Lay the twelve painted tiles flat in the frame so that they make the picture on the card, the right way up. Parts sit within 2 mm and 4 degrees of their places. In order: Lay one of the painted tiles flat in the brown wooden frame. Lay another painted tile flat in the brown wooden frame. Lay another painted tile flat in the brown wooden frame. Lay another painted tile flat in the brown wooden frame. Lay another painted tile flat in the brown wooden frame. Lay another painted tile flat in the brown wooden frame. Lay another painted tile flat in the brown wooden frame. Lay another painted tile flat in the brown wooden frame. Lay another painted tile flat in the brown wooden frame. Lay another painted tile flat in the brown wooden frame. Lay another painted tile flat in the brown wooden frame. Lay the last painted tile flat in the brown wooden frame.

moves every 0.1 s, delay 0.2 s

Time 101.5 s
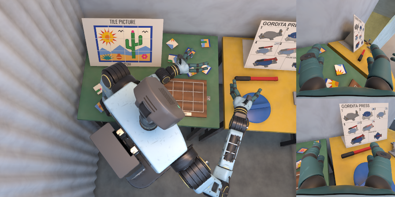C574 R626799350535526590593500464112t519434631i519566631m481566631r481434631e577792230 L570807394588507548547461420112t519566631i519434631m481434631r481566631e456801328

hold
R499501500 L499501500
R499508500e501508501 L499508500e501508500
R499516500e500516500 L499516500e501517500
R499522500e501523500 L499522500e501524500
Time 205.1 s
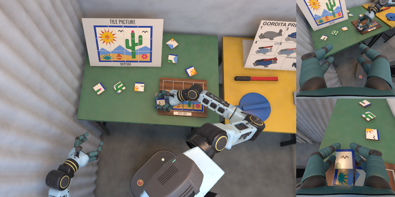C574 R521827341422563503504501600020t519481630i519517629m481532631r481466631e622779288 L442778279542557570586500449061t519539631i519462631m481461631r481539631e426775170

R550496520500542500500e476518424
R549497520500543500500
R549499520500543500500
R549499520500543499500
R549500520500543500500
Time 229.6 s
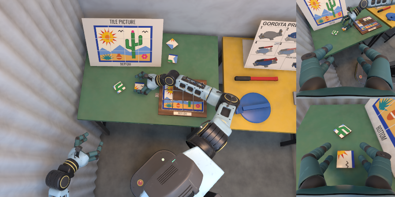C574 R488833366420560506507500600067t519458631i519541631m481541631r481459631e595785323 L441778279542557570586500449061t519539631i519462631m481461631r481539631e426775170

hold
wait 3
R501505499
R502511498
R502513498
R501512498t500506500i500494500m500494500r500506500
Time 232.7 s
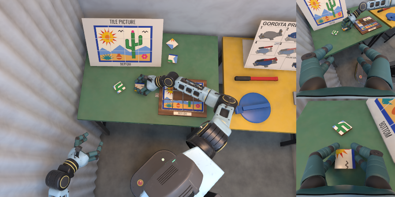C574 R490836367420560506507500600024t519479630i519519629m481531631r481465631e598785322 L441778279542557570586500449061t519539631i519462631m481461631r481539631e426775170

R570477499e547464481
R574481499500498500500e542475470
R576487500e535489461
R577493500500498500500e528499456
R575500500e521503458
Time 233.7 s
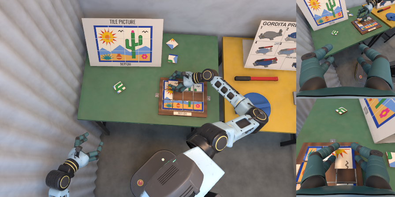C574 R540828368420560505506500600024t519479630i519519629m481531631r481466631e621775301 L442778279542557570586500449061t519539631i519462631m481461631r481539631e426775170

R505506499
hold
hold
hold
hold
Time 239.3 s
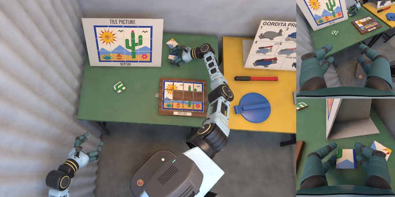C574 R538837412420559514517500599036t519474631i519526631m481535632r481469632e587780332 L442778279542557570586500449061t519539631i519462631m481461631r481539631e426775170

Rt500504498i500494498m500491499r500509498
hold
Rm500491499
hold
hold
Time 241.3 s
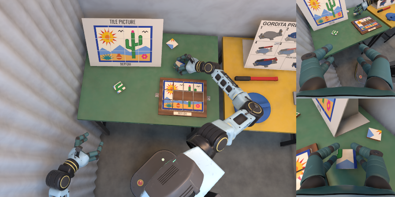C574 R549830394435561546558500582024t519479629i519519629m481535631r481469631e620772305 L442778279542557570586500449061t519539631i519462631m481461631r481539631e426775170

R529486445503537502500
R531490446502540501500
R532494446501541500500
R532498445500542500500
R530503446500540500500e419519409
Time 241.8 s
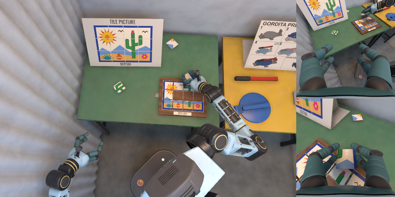C574 R561825373464559572589500545024t519479629i519519629m481535631r481469631e615787265 L442778279542558570586500449061t519539631i519462631m481461631r481539631e426775170

R528507450500536500500e426505425
R520507464500526500500e447498450
R512505479e468497473
R506503491e485499489
Re493500496
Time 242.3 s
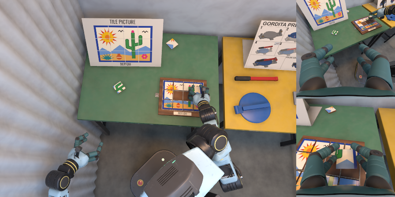C574 R571827356496559581600500504024t519479629i519519629m481535631r481469631e591790238 L441778279542557570586500449061t519539631i519462631m481461631r481539631e426775170

hold
R501500499500501500500
hold
hold
hold
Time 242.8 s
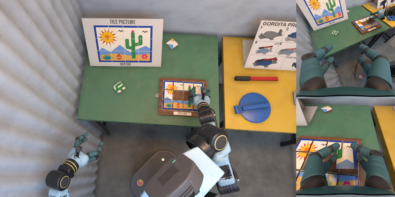C574 R572827355498559581600500502024t519479629i519519629m481535631r481469631e589790237 L441778279542557570586500449061t519539631i519462631m481461631r481539631e426775170

hold
hold
R501501500
R501501501
hold
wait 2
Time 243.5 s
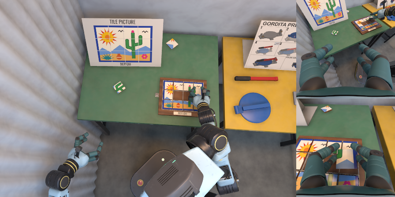C574 R572827355499559581600500502024t519479629i519519629m481535631r481469631e589791237 L441778279542557570586500449061t519539631i519462631m481461631r481539631e426775170

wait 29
Re504498501
Re511496503
Re519494505
R502501499e519493505
R503504496500502500500e509495500
R505507494500504500500e498497495
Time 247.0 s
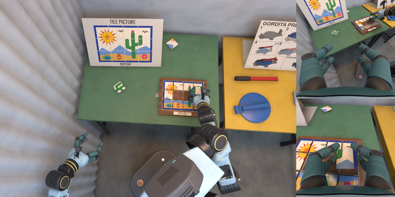C574 R572827356499559581600500502024t519479629i519519629m481535631r481469631e593789238 L441778279542557570586500449061t519539631i519462631m481461631r481539631e426775170

R505509492500505500500e491498493
R504509492500505500500e492498493
R504507493500505500500e496498495
R503505495
hold
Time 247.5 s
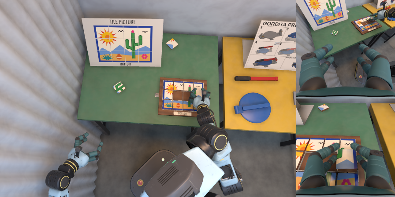C574 R573830353503559581600500497024t519479629i519519629m481535631r481469631e592788236 L441778279542557570586500449061t519539631i519462631m481461631r481539631e426775170

hold
hold
hold
R501500500
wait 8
R501501500
R501504500
R502507500
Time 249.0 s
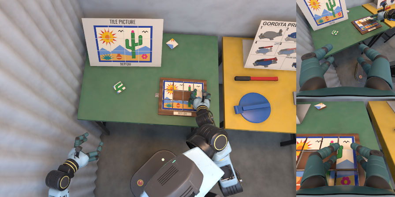C574 R574831352505559581600500494024t519479629i519519629m481535631r481469631e592788235 L441778279542557570586500449061t519539631i519462631m481461631r481539631e426776170

R502508499
R501507499500501500500
Rt500496501i500505501m500494499r500504499
Rt500488502i500513502m500499500r500497500
R501501500t500483502i500519502m500503500r500493500
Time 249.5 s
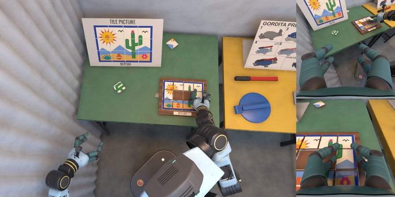C574 R574834352505559581600500494025t519479630i519520629m481535631r481469631e590789235 L441778279542557570586500449061t519539631i519462631m481461631r481539631e426776170

Rt500486501m500504500r500492500
Rm500504500
Rm500502500r500497500
hold
hold
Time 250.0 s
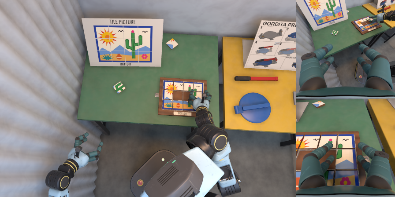C574 R574834352505559581600500493060t519461631i519538631m481539631r481461631e590789235 L441778279542557570586500449061t519539631i519462631m481461631r481539631e426776170

hold
R500497501
R499493504500499500500
R494486516500496500500
R489481530500492500500e529510535
R482479549500487500500e539517559
R476481564501483500500t500497500i500504500m500503500r500497500e542518578
R472485575501481500500e539515591
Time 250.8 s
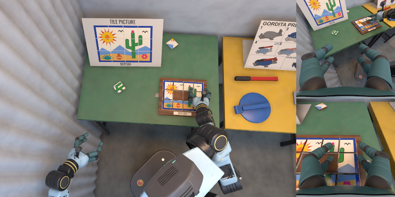C574 R571830358501559581600500498060t519461631i519538631m481539631r481461631e597792244 L441778279542557571586500449061t519539631i519462631m481461631r481539631e426775170

R470488580501480500500e532507598
R469491582501479501500e525498600
R469493582501479501500e518488599
R468496582501478501500e512479598
R469498581501479501500e505469597
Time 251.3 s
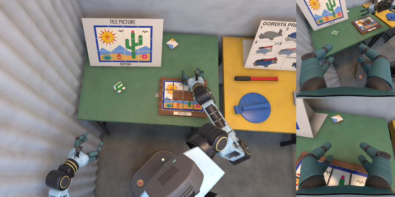C574 R559826387481558579597500524067t519459631i519542631m481541631r481459631e608795281 L442778279542557570586500449061t519539631i519462631m481461631r481539631e426775170

R469502581501479501500e496460596
R470505580501479501500e485454593
R476508576501481500500e470460583
R485509571502484500500e454477566
R492510558503488500500
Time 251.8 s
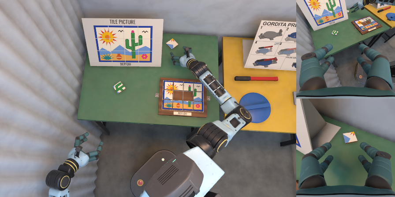C574 R543828418457558569586502552067t519459631i519542631m481542631r481459631e605782318 L442778279542558570586500449061t519539631i519462631m481461631r481539631e426775170

R492511542503491500500
R491511523
R492510510501497500500
hold
hold
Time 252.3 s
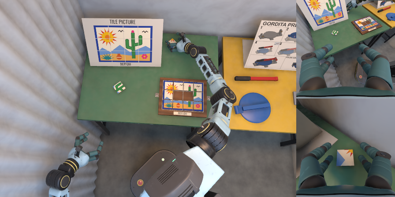C574 R539832437447556564577500563067t519459631i519542631m481542631r481459631e587782330 L442778279542558570586500449061t519539631i519462631m481461631r481539631e426775170

R499501498
hold
hold
hold
hold
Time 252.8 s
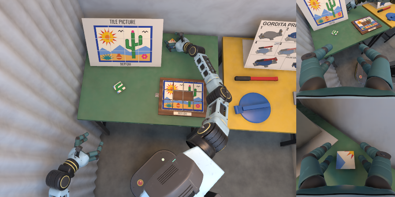C574 R539834437447556564577500564067t519459631i519542631m481542631r481459631e586782331 L442778279542558570586500449061t519539631i519462631m481461631r481539631e426775170

hold
hold
R500498498
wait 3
R500503499
R500509498
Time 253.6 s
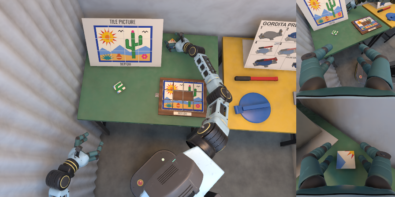C574 R538833437447556564577500564067t519459631i519542631m481542631r481459631e586782331 L442778279542558570586500449061t519539631i519462631m481461631r481539631e426775170

R500511498
R500511498t500505500i500495500m500494500r500506500
R500507499t500511500i500489500m500488500r500512500
R500503500t500511500i500489500m500488500r500512500
Rt500512500i500488500m500488500r500512500
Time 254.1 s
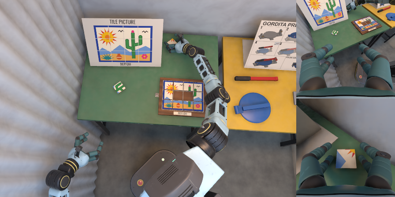C574 R538837437447556564577500564063t519461631i519540631m481540631r481460631e584783330 L442778279542558570586500449061t519539631i519462631m481461631r481539631e426775170

R499501500500500501500i500488500m500492500r500507500
Rt500502499i500497499m500495499r500505499
R500501499t500500499i500497499m500493499r500508499
hold
Ri500499499r500508499
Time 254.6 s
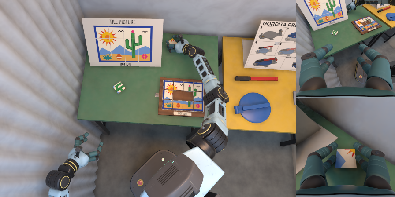C574 R538837437447556564577500564037t519473631i519527631m481534631r481468631e583784331 L442778279542557570586500449061t519539631i519462631m481461631r481539631e426775170

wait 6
R500498498
R501494496500499500500
R502486485500496500500m500492499
R503479471500492500500
R504476451500486500500
R504476435500482500500
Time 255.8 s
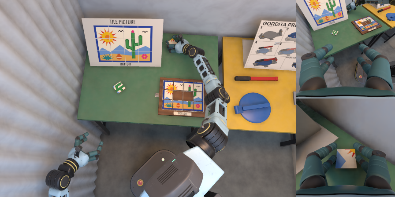C574 R539835436446556563576500565036t519473631i519526630m481534631r481468631e589783329 L441778279542558570586500449061t519539631i519462631m481461631r481539631e426775170

R503479424500478500500
R503482420500476500500
R503485418499475501500
R504488418499475501500
R505490417500476501500
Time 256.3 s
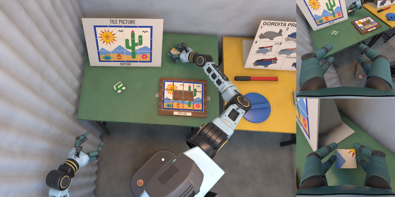C574 R540828410433556549558499581037t519473631i519526630m481534631r481468631e611778315 L442778279542557570586500449061t519539631i519462631m481461631r481539631e426775170

R506493417500476500500e523500452
R506496417500476500500e519499453
R506499419500476500500e516498456
R506504423499477501500e512499459
R505508430499479501500e508499464
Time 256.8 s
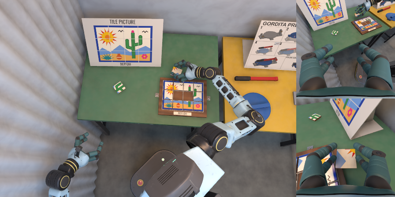C574 R542825378422556526531500595037t519473631i519526630m481534631r481468631e621778296 L442778279542557570586500449061t519539631i519462631m481461631r481539631e426775170

R504512443499483501500
R503514458499487501500
R502513474500491500500
R501510486
hold
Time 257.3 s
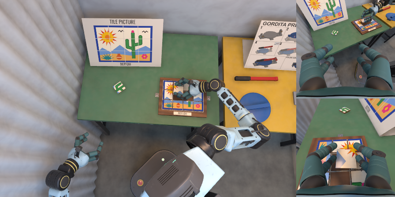C574 R544828356418556508510500600037t519473631i519526630m481534631r481468631e623778286 L442778279542557570586500449061t519539631i519462631m481461631r481539631e426775170

R501502497
hold
hold
hold
hold
hold
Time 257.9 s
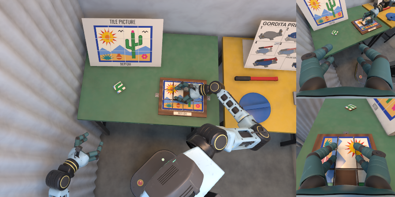C574 R544831353417556504505500600037t519473631i519526630m481534631r481468631e623779284 L442778279542557570586500449061t519539631i519462631m481461631r481539631e426775170

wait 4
R500501499500501500500
R499502499
R499503499
R500503499
Rt500498500i500503500m500495499r500504499
Rt500492501i500509501m500501500r500498500
Rt500489501i500512501m500504500r500494500
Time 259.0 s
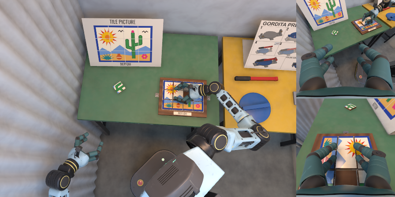C574 R544832353417556505506500600037t519473631i519526630m481534631r481468631e622779284 L442778279542557570586500449061t519539631i519462631m481461631r481539631e426775170

R500500499i500511501m500505500r500494500
Rt500495500
hold
hold
hold
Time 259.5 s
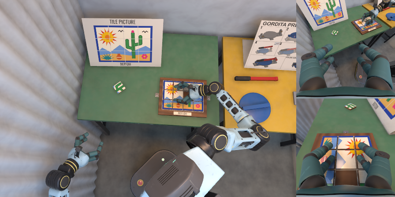C574 R544832352417556505506500600061t519462631i519539631m481539631r481462631e622779284 L442778279542557570586500449061t519539631i519462631m481461631r481539631e426775170

hold
hold
Rm500502500
R501500500
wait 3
R500498500
R496494500500502500500
R485487502500505500500
R470481503500509500500m500499500e497505500
R452480506500514500500e495507509
R437481509500518499500t500497500i500503500m500502500r500497500e492508521
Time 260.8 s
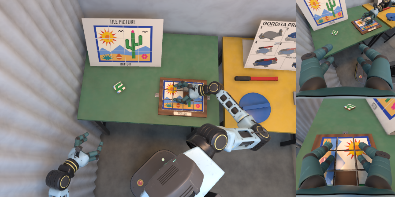C574 R542830353418556507509500600061t519462631i519539631m481540631r481461631e622779285 L442778279542558570586500449061t519539631i519462631m481461631r481539631e426775170

R426485510500521499500e486512531
R421487511500523500500e471529529
R419490511501524501500e450550518
R418492512502525501500e428565505
R417495512502525501500
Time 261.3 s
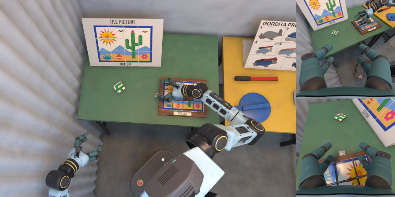C574 R517826357423559526533501594066t519459631i519541631m481541631r481459631e614787294 L442778279542558570586500449061t519539631i519462631m481461631r481539631e426775170

R416497512501525500500
R416500512500525500500
R416504511500524500500
R421508509500522500500
R429512507500520499500e409504489
